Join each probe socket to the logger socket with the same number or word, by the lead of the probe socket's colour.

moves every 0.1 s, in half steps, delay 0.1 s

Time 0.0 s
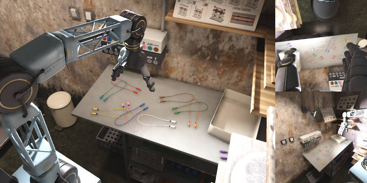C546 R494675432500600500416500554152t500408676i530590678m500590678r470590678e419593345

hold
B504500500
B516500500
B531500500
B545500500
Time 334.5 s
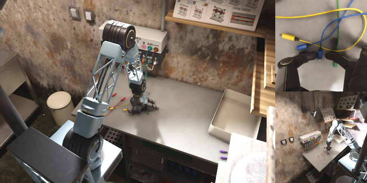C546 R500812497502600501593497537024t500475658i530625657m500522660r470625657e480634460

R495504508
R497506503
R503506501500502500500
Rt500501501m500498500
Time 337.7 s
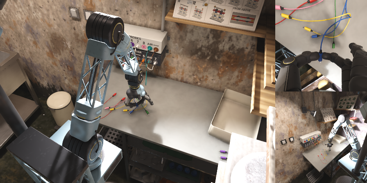C546 R495782488504600502592495540005t500483656i530596676m500511660r470596676e469613439

R508386482498452501500
R524388527498444501500
R531392559496436501500
R531394563496430501500
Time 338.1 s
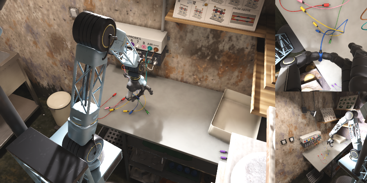C546 R498759487503600503572495569005t500483656i530595676m500511660r470595677e463602417

R522394545492428501500
R509396522484428502500
R501402508475430503500
R501408502468432500500
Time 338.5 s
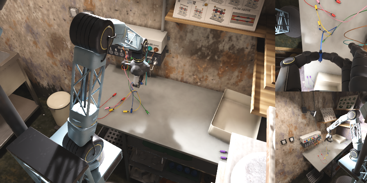C546 R501737495502600496529503596005t500483656i530595676m500511660r470595677e463600411

R500388500469446497500
R498340501482470498500
R499290498
R500256494
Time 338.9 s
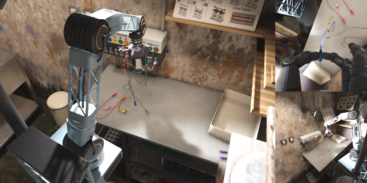C546 R501709495506598482498518598005t500483656i530595676m500511660r470594677e459599408

R499274498
R499364503
R501456502
R503500501
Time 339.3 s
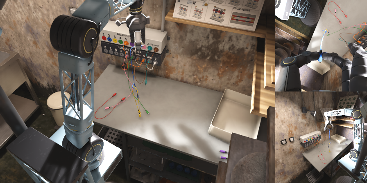C546 R501672494506598482498518598005t500483656i530595676m500511660r470594677e451596400

hold
hold
hold
hold
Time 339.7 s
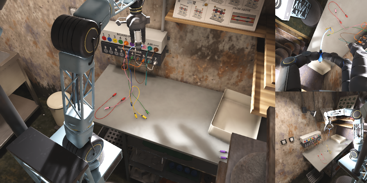C546 R501673494506598481498519598005t500483656i530595676m500511660r470594677e452596400

hold
hold
hold
hold
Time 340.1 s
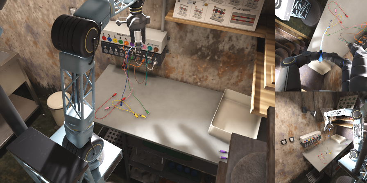C546 R501673494506598481498519598005t500483656i530595676m500511660r470594677e452596400

hold
hold
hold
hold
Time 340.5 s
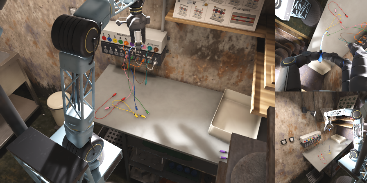C546 R501673494506598481498519598005t500483656i530595676m500511660r470594677e452596400

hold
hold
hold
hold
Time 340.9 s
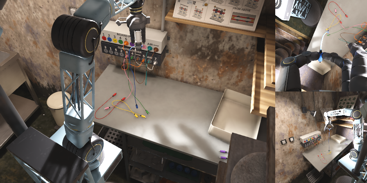C546 R501673494506598481498519598005t500483656i530595676m500511660r470594677e452596400

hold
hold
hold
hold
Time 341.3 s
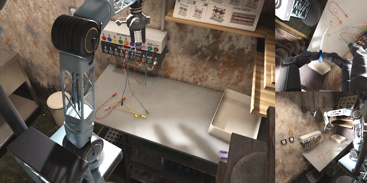C546 R501673494506598481498519598005t500483656i530595676m500511660r470594677e452596400

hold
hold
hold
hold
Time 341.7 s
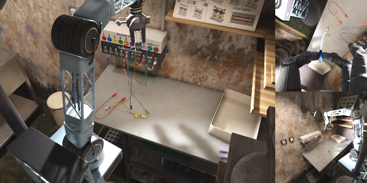C546 R501673494506598481498519598005t500483656i530595676m500511660r470594677e452596400

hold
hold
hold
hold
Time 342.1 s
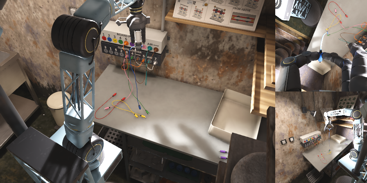C546 R501673494506598481498519598005t500483656i530595676m500511660r470594677e452596400

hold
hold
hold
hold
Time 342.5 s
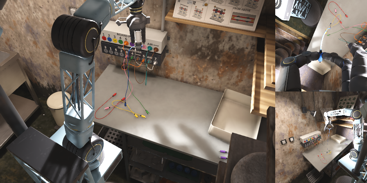C546 R501673494506598481498519598005t500483656i530595676m500511660r470594677e452596400

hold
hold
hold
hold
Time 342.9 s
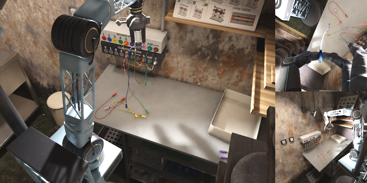C546 R501673494506598481498519598005t500483656i530595676m500511660r470594677e452596400

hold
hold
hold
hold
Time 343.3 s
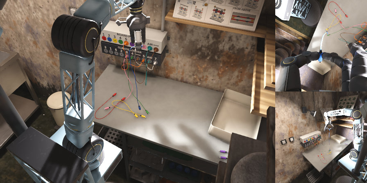C546 R501673494506598481498519598005t500483656i530595676m500511660r470594677e452596400

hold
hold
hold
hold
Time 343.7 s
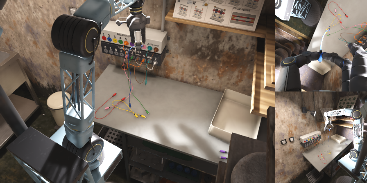C546 R501673494506598481498519598005t500483656i530595676m500511660r470594677e452596400

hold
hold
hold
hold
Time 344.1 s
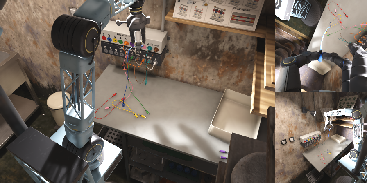C546 R501673494506598481498519598005t500483656i530595676m500511660r470594677e452596400

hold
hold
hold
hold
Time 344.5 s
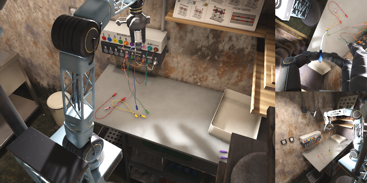C546 R501673494506598481498519598005t500483656i530595676m500511660r470594677e452596400

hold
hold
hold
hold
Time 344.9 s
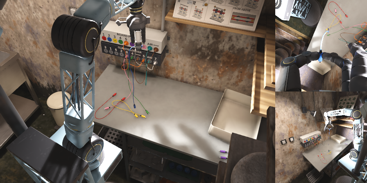C546 R501673494506598481498519598005t500483656i530595676m500511660r470594677e452596400

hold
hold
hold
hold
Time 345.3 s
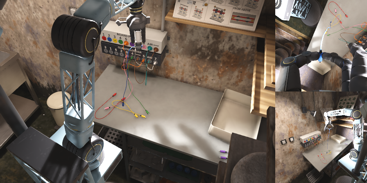C546 R501673494506598481498519598005t500483656i530595676m500511660r470594677e452596400

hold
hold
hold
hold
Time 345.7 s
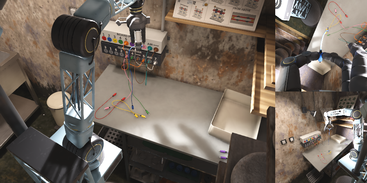C546 R501673494506598481498519598005t500483656i530595676m500511660r470594677e452596400

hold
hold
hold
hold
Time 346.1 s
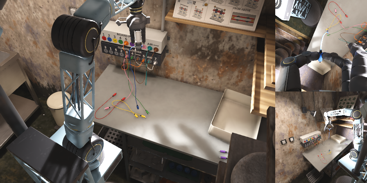C546 R501673494506598481498519598005t500483656i530595676m500511660r470594677e452596400

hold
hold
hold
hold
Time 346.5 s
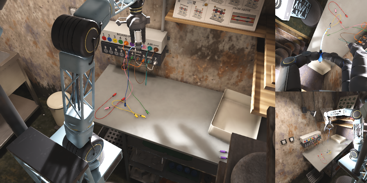C546 R501673494506598481498519598005t500483656i530595676m500511660r470594677e452596400

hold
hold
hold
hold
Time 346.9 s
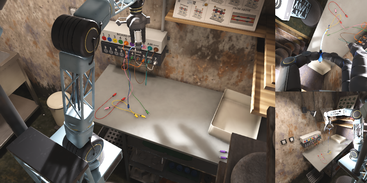C546 R501673494506598481498519598005t500483656i530595676m500511660r470594677e452596400

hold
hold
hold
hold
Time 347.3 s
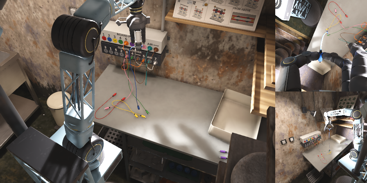C546 R501673494506598481498519598005t500483656i530595676m500511660r470594677e452596400

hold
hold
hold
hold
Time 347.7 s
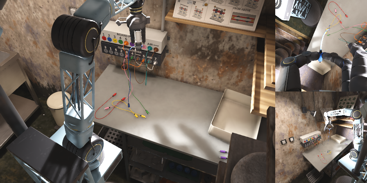C546 R501673494506598481498519598005t500483656i530595676m500511660r470594677e452596400

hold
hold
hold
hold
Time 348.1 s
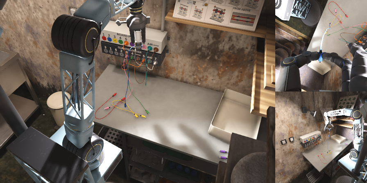C546 R501673494506598481498519598005t500483656i530595676m500511660r470594677e452596400

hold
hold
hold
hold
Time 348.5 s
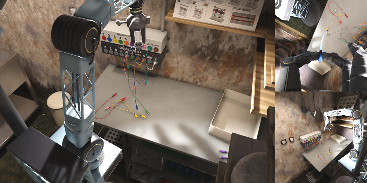C546 R501673494506598481498519598005t500483656i530595676m500511660r470594677e452596400

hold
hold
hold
Rm500471478
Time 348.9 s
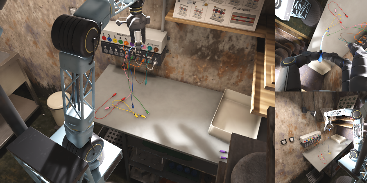C546 R501673494506598481498519598005t500483656i530595676m500511660r470594677e452596400

hold
hold
hold
hold
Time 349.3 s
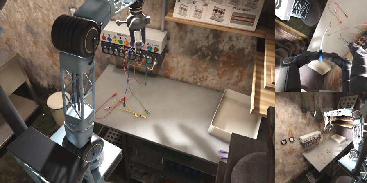C546 R501673494506598481498519598005t500483656i530595676m500511660r470594677e452596400

hold
hold
hold
hold
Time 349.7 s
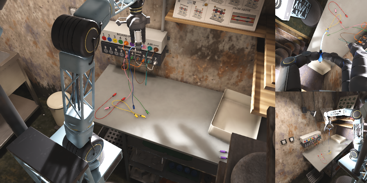C546 R501673494506598481498519598005t500483656i530595676m500511660r470594677e452596400

hold
hold
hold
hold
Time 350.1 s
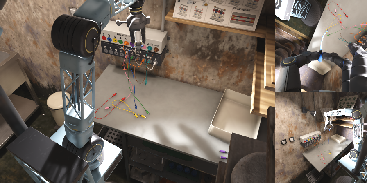C546 R501673494506598481498519598005t500483656i530595676m500511660r470594677e452596400

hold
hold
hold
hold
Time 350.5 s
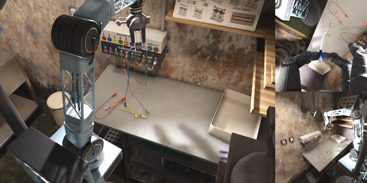C546 R501673494506598481498519598005t500483656i530595676m500511660r470594677e452596400

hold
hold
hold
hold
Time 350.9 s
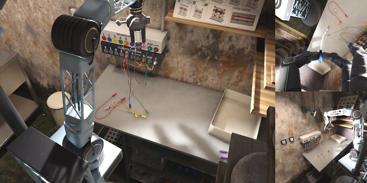C546 R501673494506598481498519598005t500483656i530595676m500511660r470594677e452596400

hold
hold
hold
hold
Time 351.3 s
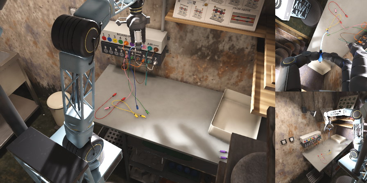C546 R501673494506598481498519598005t500483656i530595676m500511660r470594677e452596400

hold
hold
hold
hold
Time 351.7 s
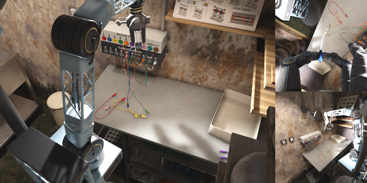C546 R501673494506598481498519598005t500483656i530595676m500511660r470594677e452596400

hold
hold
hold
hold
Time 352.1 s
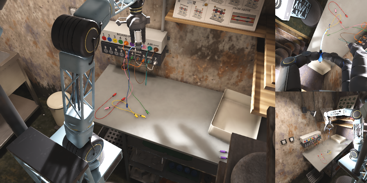C546 R501673494506598481498519598005t500483656i530595676m500511660r470594677e452596400

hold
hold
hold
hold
